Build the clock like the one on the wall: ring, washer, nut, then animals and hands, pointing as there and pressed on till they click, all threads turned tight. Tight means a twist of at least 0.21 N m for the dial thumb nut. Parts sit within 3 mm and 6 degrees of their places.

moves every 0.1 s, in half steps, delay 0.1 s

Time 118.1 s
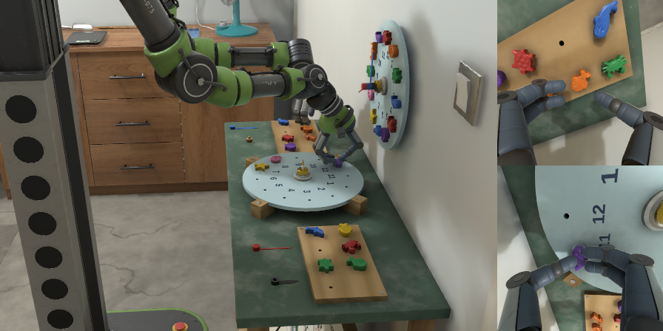C526 R555669596507600500401507491008t500487629i512513631m488513631e466593545 L543669668503600506544493590037t500527629i512474631m488473631e449600634

R498526500 L500500498t500498499m500502499
R498532498 Lt500495498i500504499m500504499
R496534496i500491496m500492496 Lt500499500i500501500m500501500
R496534496 L502512498500498500500t500497499i500503499m500503499
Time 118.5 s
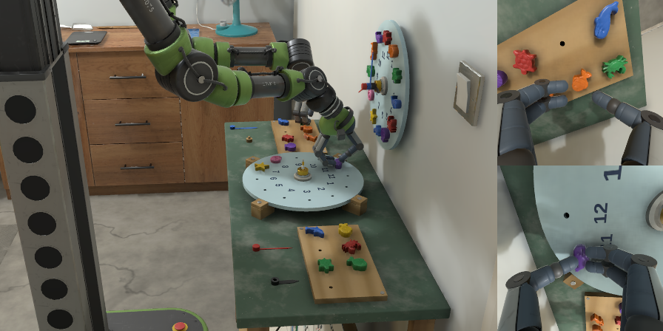C526 R556670597508600501401508491009t500489627i512515630m488514631e467592546 L542669668503600506544493590030t500523628i512477630m488477630e449600634

R496532496 L504524500500494500500t500500501i500501500m500501500
R496520496 L504532500t500497499i500503499m500503499
R496508496 L504532500500496500500t500500501i500501500m500501500
R496498496 L504526500t500501501i500499501m500500501
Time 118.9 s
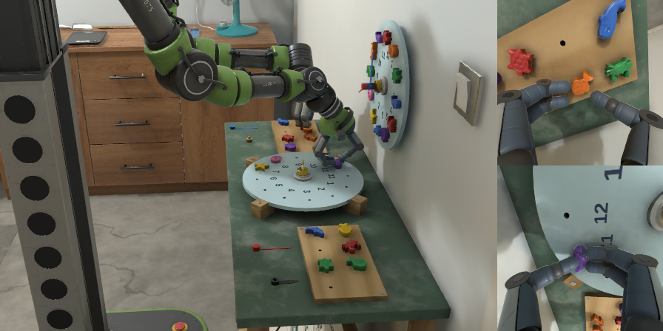C526 R556670597508600501401508491009t500489627i512516630m488514630e467592546 L543672668503600506541493591026t500522628i512479630m488479630e451599635

R496492498 L500518500500498500500i500499501m500499501
R496490498 L498508498
hold
hold
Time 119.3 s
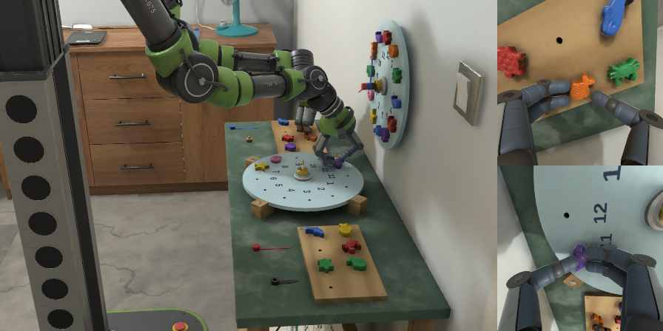C526 R555670597507600500401507491008t500489628i512515632m488514632e466593545 L543676668503600506540493591028t500523629i512478630m488478630e452599635

R498492498
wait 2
R498496498t500504497i500496498m500496498 Lt500495500i500505500m500505500
R498498498t500500499i500499500m500500501
Rt500498500i500502500m500502500 Lt500495500i500505500m500505500
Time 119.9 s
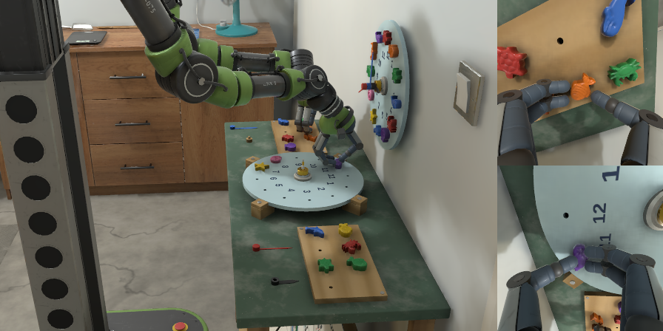C526 R555670597507600500401507491008t500488629i512514632m488513632e466593545 L543676668503600506540493591023t500521629i512480631m488480631e451599635

R498496498t500497501i500503500m500503500 Lt500495500i500505500m500505500
R494484496t500495500i500505499m500504499 Lt500495500i500505500m500505500
R489470491t500488500i500511499m500511499 Lt500500501i500501500m500501500
R478460471500506500500t500485500i500512499m500513499 Lt500497498i500503498m500503498
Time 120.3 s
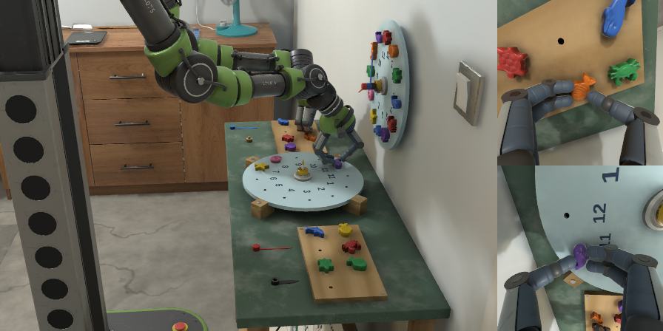C526 R555669597507600501401507491014t500485629i512517632m488516632e466593545 L543676668503600506540493591017t500517630i512484631m488484631e451599635

R469456446502510502500 Lt500494496i500505497m500505497
R468462412502518502500 Lt500492494i500507496m500507496
R469468388502522502500 Lt500492495
R474476374502524502500
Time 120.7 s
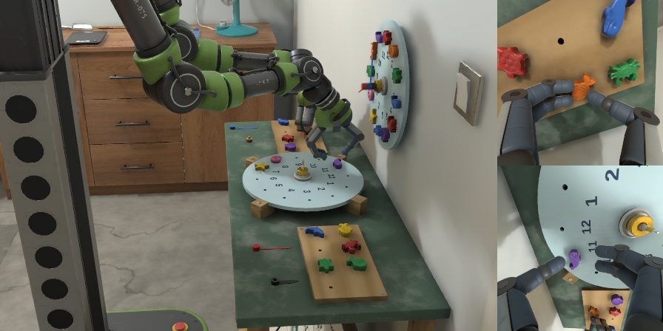C526 R551661586507600501400507498040t500471629i512529631m488528631e456599536 L543676668503600506540493591017t500517629i512484631m488484631e451599635

R478482368502526504500 L500496500
R483486367502526504500
R487490365502526502500 L500492500
R489494365502526502500 L498482500
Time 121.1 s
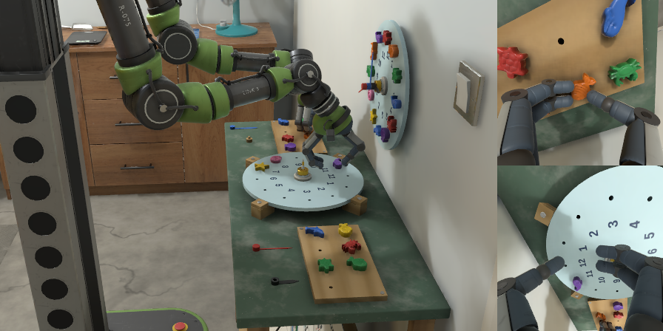C526 R548658567505600502401505511041t500470629i512529631m488528631e450601529 L543676668503600506540493591017t500517629i512484631m488484631e451599635

R491496365502528502500 L500470496
R493500365502528502500 L501460478500504500500
R495502365502528502500 L505456456500508500500
R499506366502526502500 L507456424500514500500
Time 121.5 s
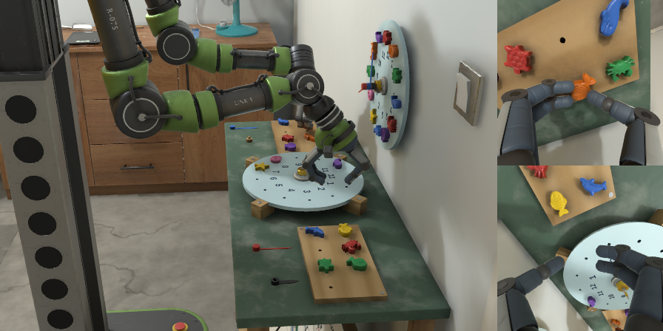C526 R546657543504600503404503527041t500470629i512529631m488528631e443603523 L543672667503600506541493591017t500517629i512484631m488484631e451600634

R501508364502526500500 L512460401500518500500
R505512366502526500500 L514468381500520500500
R506518370502526500500 L514476373500522500500
R510522380502524500500 L515482369500522500500
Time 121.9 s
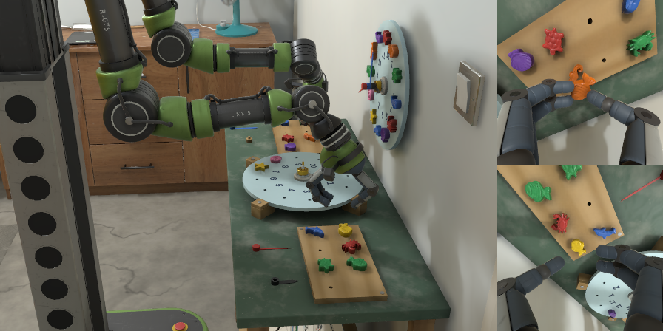C526 R546659520504600504409502542041t500470629i512529631m488528631e442603521 L545665652504600506549493587017t500517629i512484631m488484631e449600631

R513526395502522500500 L517486369500522500500
R517530417502518500500 L517488367498524500500
R520532437500514500500 L517490369498524500500
R518530463500508500500 L517492369498524502500
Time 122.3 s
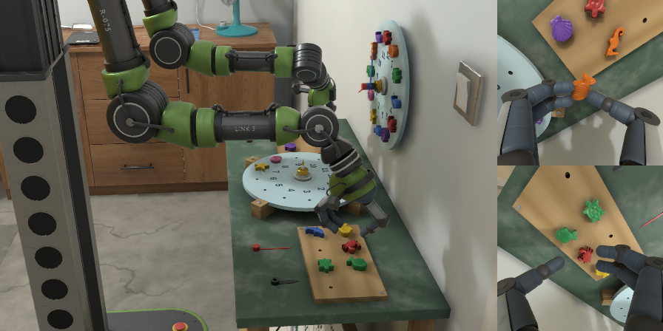C526 R549664501504600506416500554041t500470629i512529631m488528631e446602518 L548662629505600506561492579017t500517629i512484631m488484631e450600626

R513526481 L517492369498522500500
R506516494 L517494367498522500500
L515496369498522500500
L515498369500524500500
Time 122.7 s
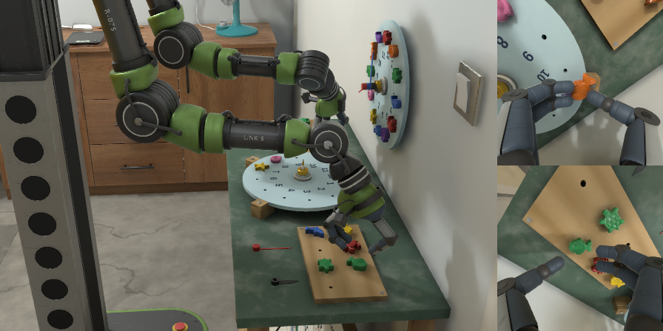C526 R552669496504600506418500557041t500470629i512529631m488528631e450601517 L552661606505600505571493570017t500517629i512484631m488484631e455598619

L514498373498524500500
L514500381498522500500
L513502395498518500500
L510504410500516500500
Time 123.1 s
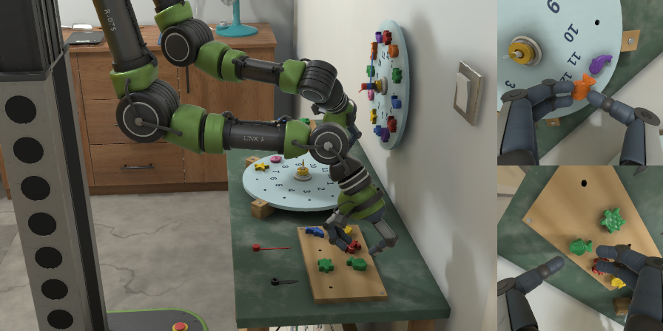C526 R552669496504600506418500557041t500470629i512529631m488528631e450601517 L555661583506600504580493559017t500517629i512484631m488484631e462593610

L509506426500514500500
L505510448
R498498502 L502512468498506500500
L499508486
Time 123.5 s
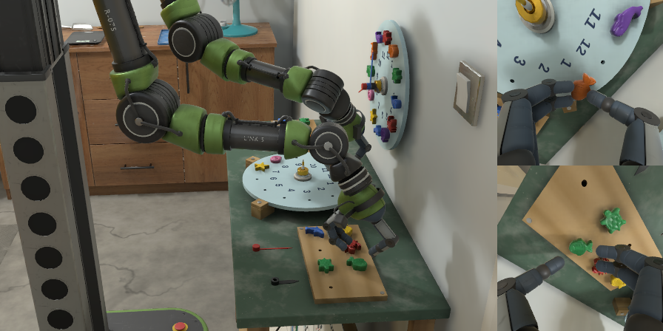C526 R552669496504600506418500557041t500470629i512529631m488528631e450601517 L557663569506600505585493552017t500517629i512484631m488484631e467588603

L498504496
hold
hold
hold
hold
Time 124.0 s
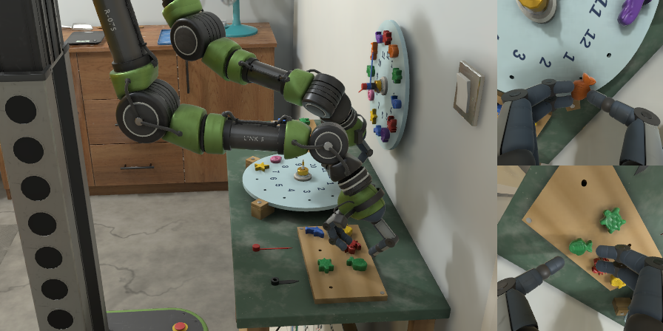C526 R552669496504600506418500557041t500470629i512529631m488528631e450601517 L557664567506600504585493551017t500517629i512484631m488484631e468587602

hold
L498498506
hold
hold
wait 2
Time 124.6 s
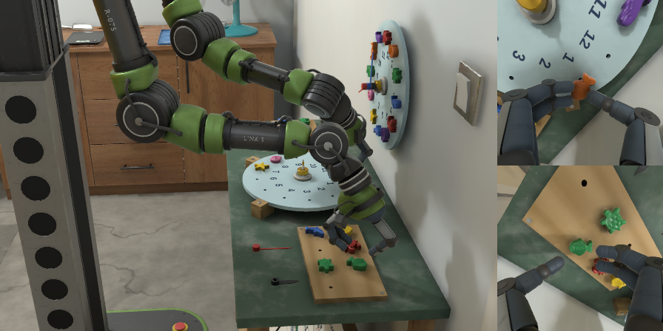C526 R552669496504600506418500557041t500470629i512529631m488528631e450601517 L557664568506600504585493552017t500517629i512484631m488484631e468588602

R498510502 L498508504
R498522504 L498518504500498500500
R498530504 L498518504
R498528504 L498514502
R498522504 L498510502
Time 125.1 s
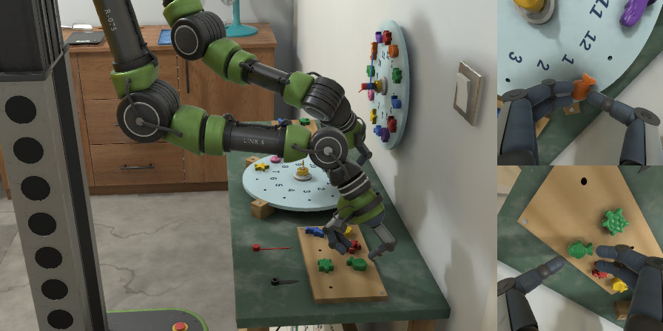C526 R552672496504600506418500557041t500470629i512529631m488528631e451601517 L557666568506600504585493552017t500517629i512484631m488484631e469587602

R498516502 L498508502
R498510502 L498508502
L498506504
L498504502
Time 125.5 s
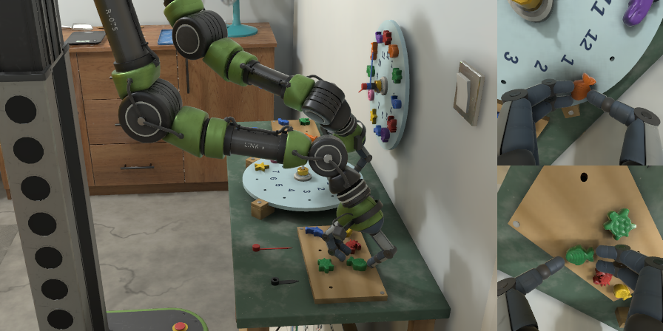C526 R552676496504600506418500557041t500470629i512529631m488528631e451601517 L557668568506600504585493552017t500517629i512484631m488484631e469587601

R498498502500502500500
hold
hold
hold
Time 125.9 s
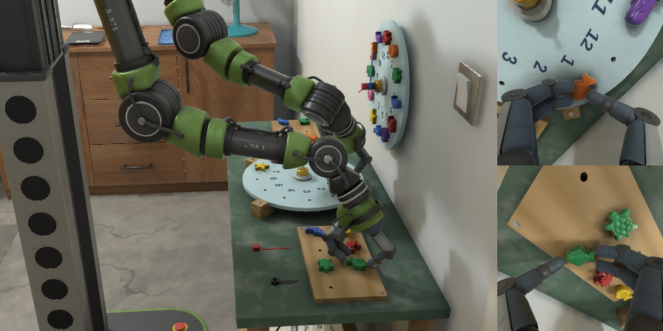C526 R552676496504600506418500558041t500470629i512529631m488528631e451601517 L557669568506600504585493552017t500517629i512484631m488484631e470586601

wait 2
L498504504
L498510504
L498518504
L498524504
L498532504
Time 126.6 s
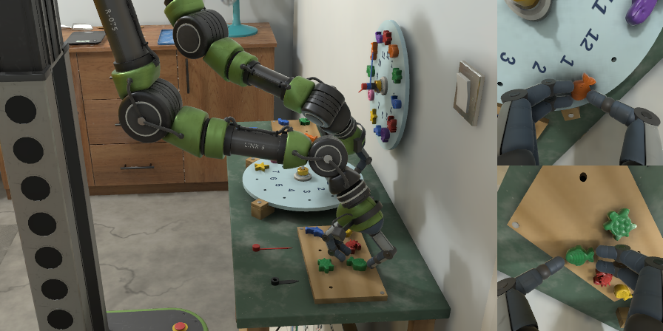C526 R552676496504600506418500558041t500470629i512529631m488528631e451601517 L557670568506600504585493552017t500517629i512483630m488483630e470586601

L498536504
L496534504
L496530504
L496518504
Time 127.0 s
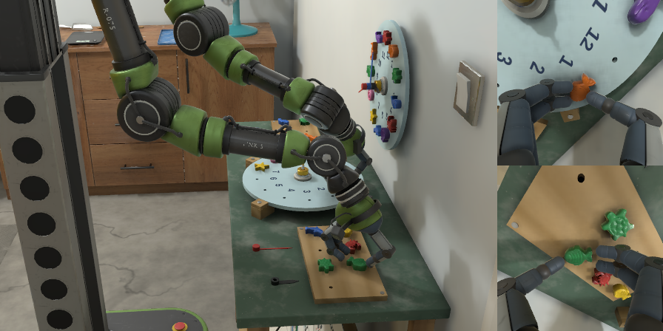C526 R551675496504600506418500558041t500470629i512529631m488528631e452601517 L557671568507600504585492553018t500517626i512482630m488482630e472584600

L496506504
L496498504
L496492504
L496490502
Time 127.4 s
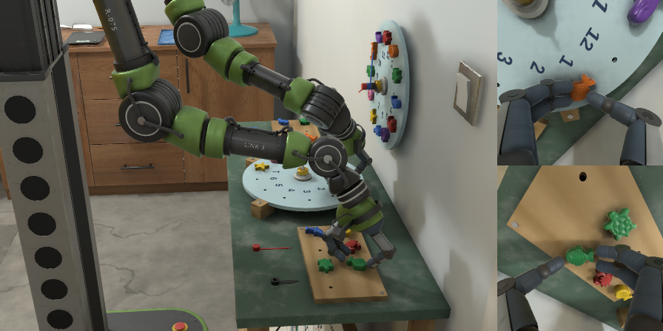C526 R552676496504600506418500558041t500470629i512529631m488528631e452601517 L557670568506600504585493553017t500516627i512482630m488482630e471586600

L496490502
hold
hold
hold
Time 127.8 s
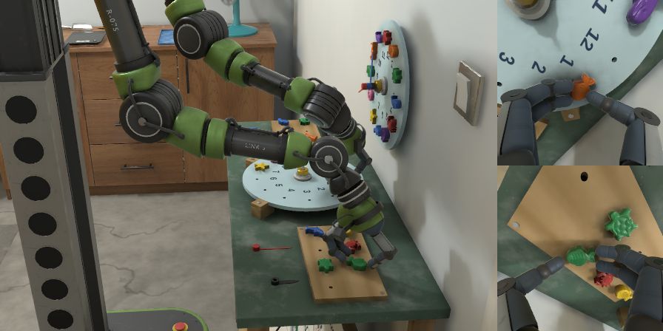C526 R552676496504600506418500558041t500470629i512529631m488528631e451601517 L557670568506600504585493552017t500517628i512483631m488483631e470586601

Rt500504500i500496500m500496500 L498496502t500494497i500505498m500505498
Rt500505500i500495500m500495500 Lt500498499i500502499m500502499
Rt500505500i500495500m500495500 Lt500501500i500499500m500499500
Rt500505500i500495500m500495500 L498494504t500502500i500497500m500497500
Rt500499500i500499500m500495500 L497482508t500504500i500496500m500496500
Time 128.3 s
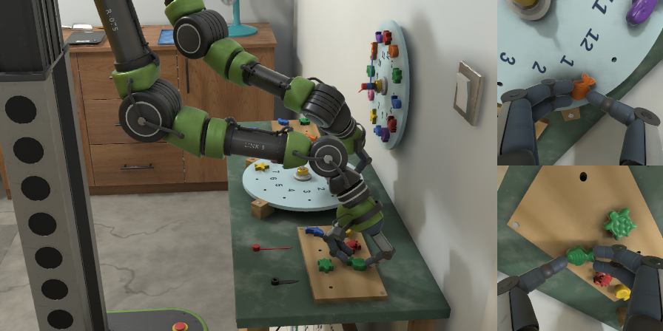C526 R552676496504600506418500558032t500475629i512525631m488524631e451601517 L557670568506600504585493552018t500517629i512483631m488483631e470586601

Rt500501500m500499500 L495472516t500505500i500495500m500495500
Rt500504498i500497498m500498498 L487470539500496500500
Rm500497498 L479474569500492500500t500502501
Rt500505498i500496498 L472480598500488500500t500501501
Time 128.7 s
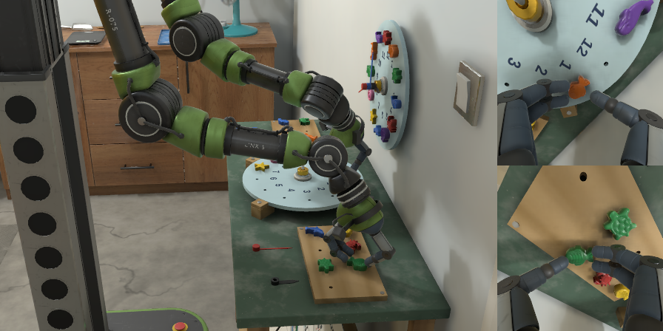C526 R552676496504600506418500558029t500477629i512524630m488523631e451601517 L556665572506600504584493553027t500522629i512478631m488478631e467588603

Ri500496499m500496499 L466484618500488500500i500500499m500500499
R498498502t500504499 L464488628500486500500
Rt500505498i500495498m500495498 L461492632500486500500
R500496502 L461494632500486500500
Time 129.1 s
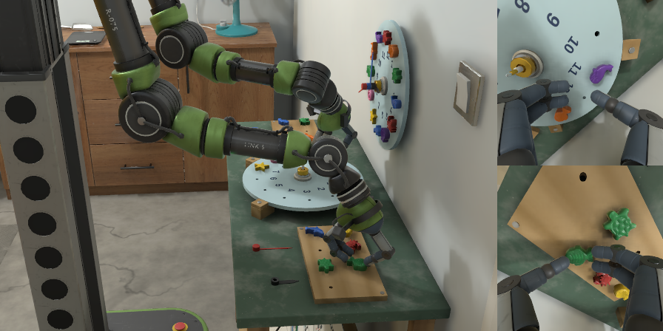C526 R552676496504600506418500558029t500477628i512523630m488523631e451601517 L550663594505600504579494560028t500523630i512478630m488478630e454597617

R498494500i500495499 L463496632502486500500
R498484500 L464498630502484500500
R492474501 L464498630502484500500
R473466510500502500500 L461500632500484500500
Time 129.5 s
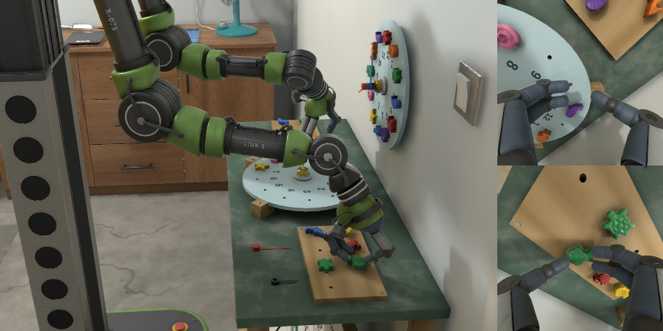C526 R552674496504600506418500558029t500477628i512523631m488522631e451601517 L544662614505600504574493566028t500523630i512478630m488478630e447600623

R452464525500504500500 L461500632500486500500
R435464550500510500500 L461500632500486498500
R427464575500516500500 L462500630502486498500
R430470598500522500500t500506497i500495497m500495498 L461504632502486500500
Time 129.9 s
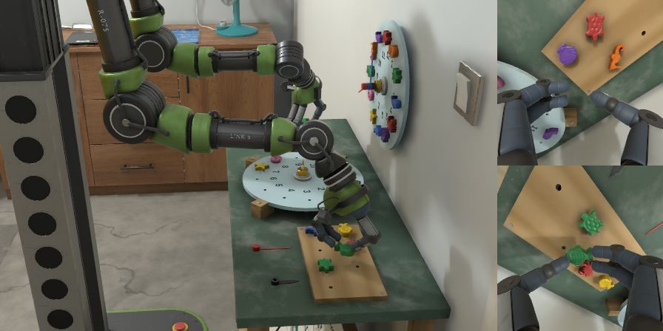C526 R544668501505600506420500561029t500477628i512523631m488522631e443603518 L538662637505600504568494573028t500523630i512478630m488478630e438602629

R435474610500526500500t500507497i500494497m500494498 L464506630502486500500
R444480619500528500500t500508497i500493497 L466506630502486500500
R450484623500528500500 L466508626502484500500
R456486627500528500500 L466510618502486500500
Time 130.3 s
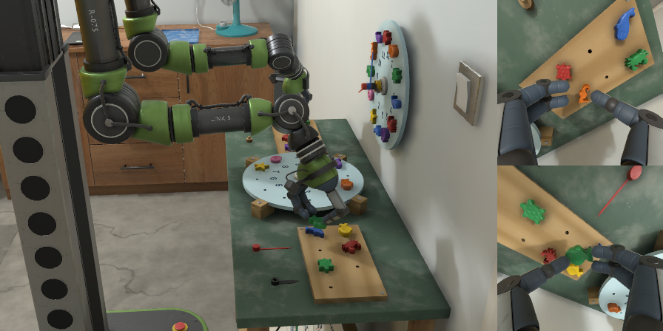C526 R533664521506600504431501572028t500477629i512523631m488522631e432603520 L532663660504600505562493578028t500523630i512478630m488478630e434603631

R460488630502528502500t500508496 L469512606502488500500
R464490630502528502500 L472512588502490500500
R468492630502528502500 L479514573502492500500
R471494632502528500500 L485518549500494500500
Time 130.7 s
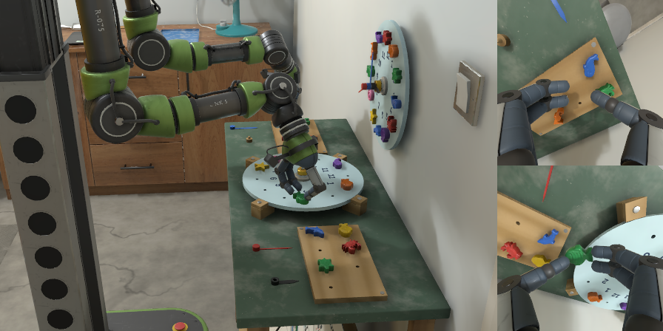C526 R526662543506600503444501583028t500477629i512523631m488522631e433603521 L527666678504600505556493583028t500523630i512478630m488478630e433603633

R475494633502530500500 L490520529
R479494635502530502500 L493514514
R483496635502530502500
R487498635502528502500
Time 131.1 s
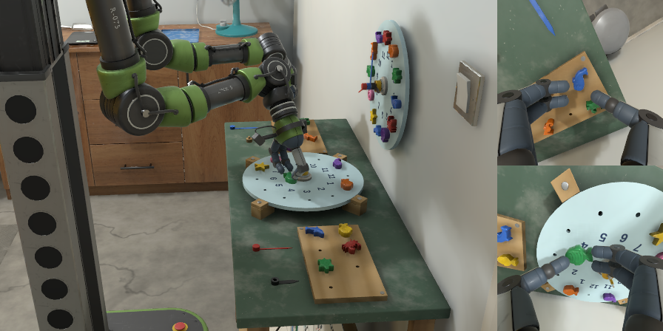C526 R522661566507600502459501591028t500477629i512523631m488522631e441603527 L526669683504600505554494584028t500523630i512478630m488478630e434603634

R491500634500528502500
R497500632500528502500
R504500631502528500500
R514502619502526500500
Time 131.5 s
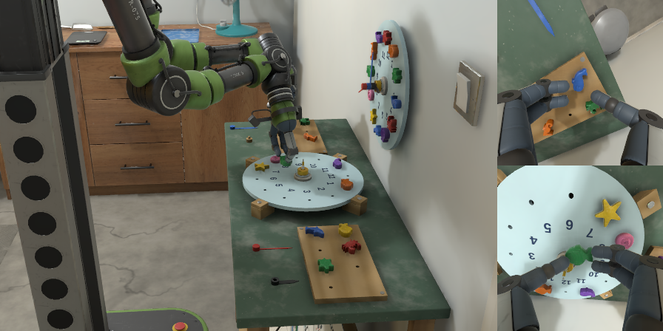C526 R521662589507600501476501597028t500477629i512523631m488522631e452599541 L526669683504600505554493584028t500523630i512478630m488478630e434603634

R523504606502524500500
R533504582502518502500
R538506559502512500500
R534508532502508500500
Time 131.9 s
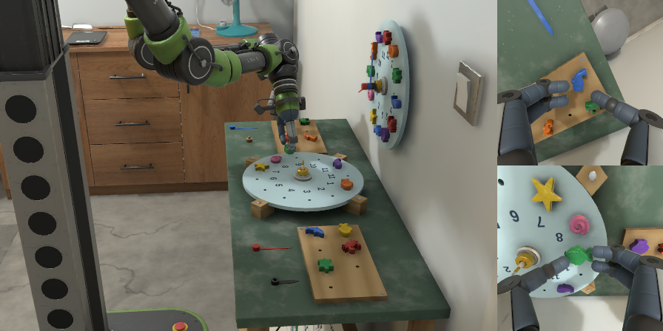C526 R526663607507600500489501599028t500477629i512523631m488522631e464589559 L526669683504600505554493584028t500523630i512478630m488478630e434603634

R525508514
R514504503t500507497i500494498m500495498
Rt500506497i500495498m500496498
hold
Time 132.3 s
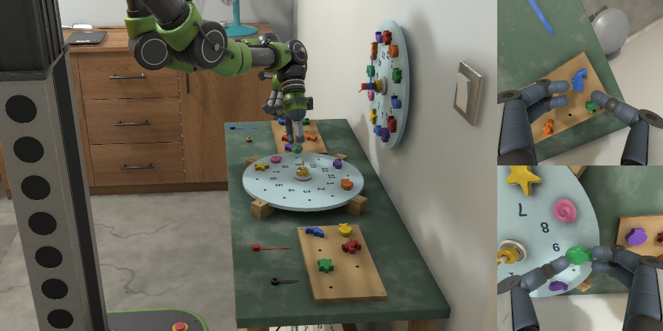C526 R530664610507600500492500600028t500477629i512523631m488522631e470582565 L526669683504600505554493584028t500523630i512478630m488478630e434603634

hold
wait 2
L500498498
R500500496 L500498496
hold
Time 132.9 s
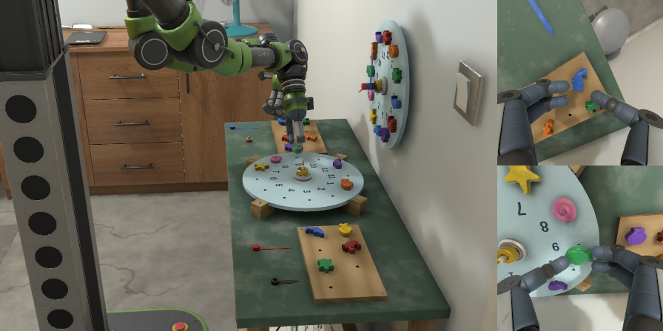C526 R530664611507600501492500600028t500477629i512523631m488522631e471582565 L526669683504600505554493584028t500523630i512478630m488478630e434603634

hold
R498498498
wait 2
R496508498 L498510496t500499500
R494516498 L498520496t500497498i500502499m500502499
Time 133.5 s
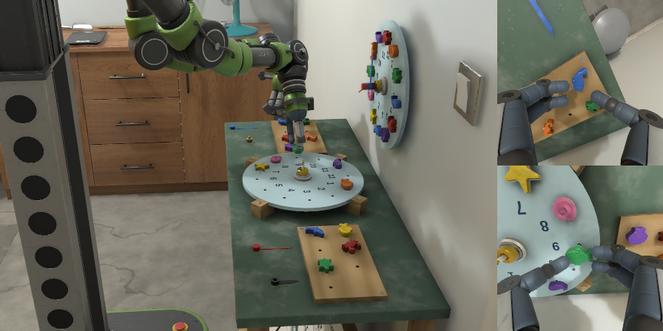C526 R531664610507600501492500600028t500477629i512523631m488522631e471582565 L526669683504600505554493584028t500523630i512478630m488478630e434603634

R494518498 L498528496t500497500i500503500m500503500
R496512498 L498528496t500498499i500501500m500501500
R498508498 L498524498t500496498i500503499m500503499
R498508498 L500516498t500499500i500500501m500500501
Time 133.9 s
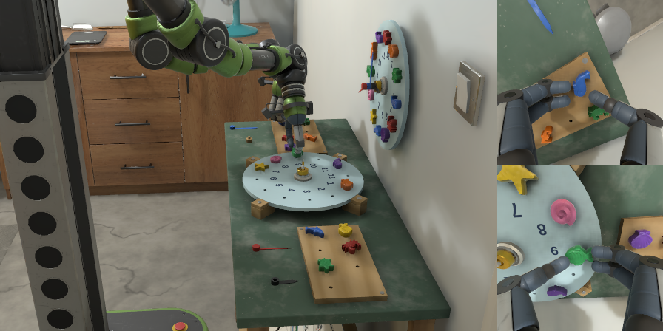C526 R530667610507600501491500600028t500477629i512523631m488522631e471581566 L526674682503600505554494584023t500520629i512480630m488480630e435603634

R498508498 Lt500497499i500502499m500502499
R498506498 L498502498t500500502i500502501m500502501
R498504498 Lt500499500i500502500m500502500
Lt500501502i500501501m500501501
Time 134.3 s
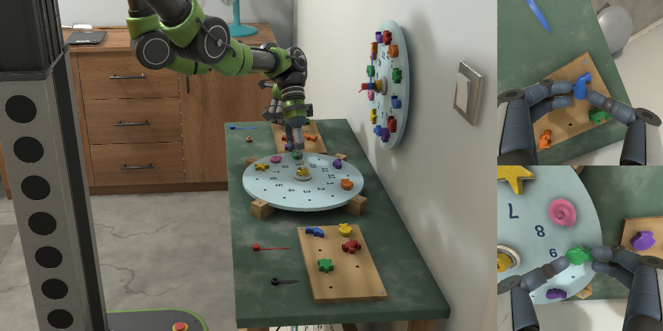C526 R530669610507600501491500600029t500477629i512523631m488523631e472580567 L526676682504600505554493584019t500518629i512482630m488482630e435603634

hold
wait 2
R498504498
R498510498
R498518498
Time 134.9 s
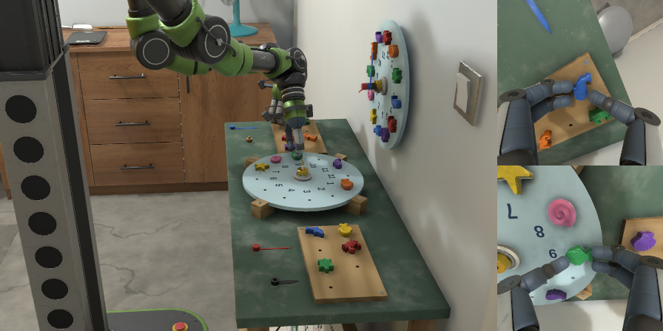C526 R530669610507600501492500600029t500477628i512523630m488523631e472579568 L526676682504600505554493584020t500519630i512482631m488482631e435603634

R498526498m500495499
R498532498t500507497i500494498
R498534496t500508498i500493498m500493498
R498534496
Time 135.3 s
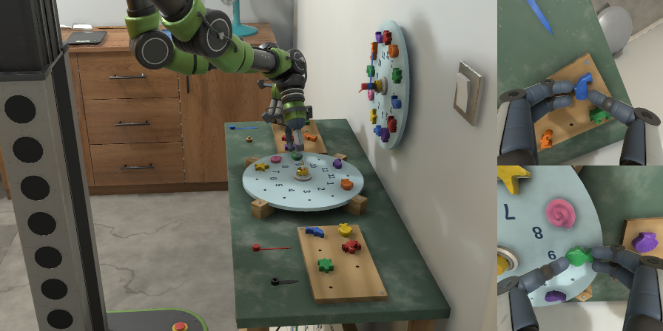C526 R530670611508600500492501600029t500477626i512523630m488523629e475576570 L525675682504600506554493584020t500519630i512482631m488482631e435602634

R498532496
R498520494i500494499
R498508494502498502500
R498500494
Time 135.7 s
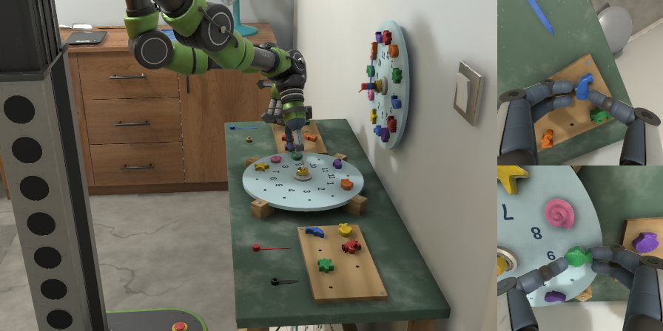C526 R530670611508600500492501600029t500476625i512523629m488522629e474577570 L525675682504600506554493584020t500519630i512482631m488482631e435603634

R498494496
R498492496
R500492498
Ri500493497
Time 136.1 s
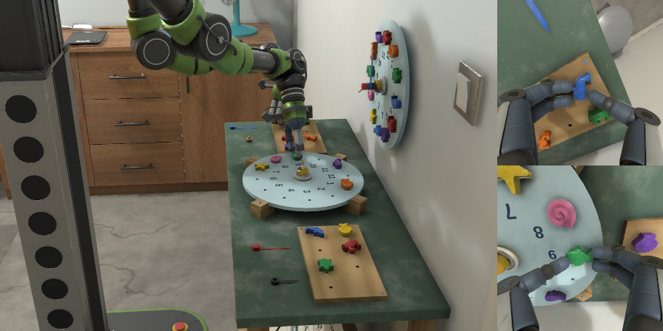C526 R530670610507600500491501600029t500478628i512523631m488523631e472580568 L526676683504600505554494584020t500519630i512482631m488482631e435603634

hold
R500494498
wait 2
R500496498t500506498i500494498m500494498 Lt500495500i500504500m500504500
R500498498t500502499i500498499m500498499 Lt500494500i500505500m500505500
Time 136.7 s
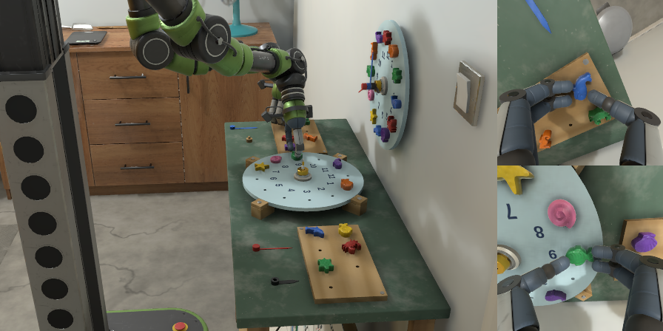C526 R530670610507600500491500600028t500478628i512523631m488523631e472580568 L526676683504600505554493584020t500519630i512482631m488482631e435603634

Rt500499500i500501500m500501500 Lt500494500i500505500m500505500
R500496498t500497500i500502500m500502500 Lt500494500i500505500m500505500
R498482496t500496500i500504500m500504500 Lt500494500i500501500m500505500
R499466490t500495500i500505500m500506500 Lt500494499i500500499m500500499
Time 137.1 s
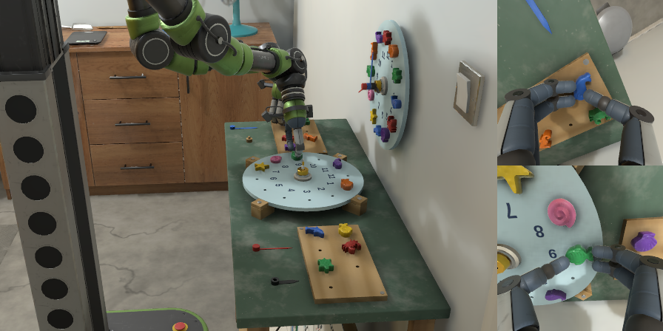C526 R530669610507600500491500600030t500477628i512524631m488524631e472579568 L526675682504600505554493584009t500513630i512486631m488487631e435603634

R500452468t500496501 Lt500496497i500504498m500504498
R502446440t500497501m500502500 Lt500494495i500507497m500507496
R502452406498502502500t500498501 Lt500492493i500509495m500509495
R502460382m500500499 Li500508496
